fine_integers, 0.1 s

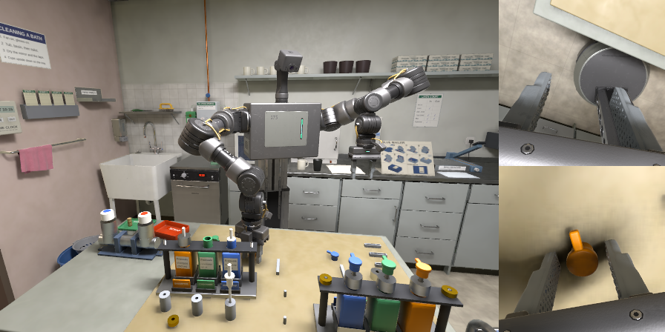R 514 -251 27, 0 0 -100, 68 74 0, 46. L 399 235 262, 0 0 -100, -18 -98 0, 60. Base. Camera 1252 -407 553, -95 19 -25, 20 98 0
51398,-25060,2745,-11385,-29260,-12,4623,39884,23532,26166,31278,-2876,-1,6012,0,0,0

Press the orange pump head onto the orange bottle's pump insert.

51392,-24936,2743,-11404,-29277,-19,4623,39843,23590,26156,31274,-2875,4,6012,-4,0,2
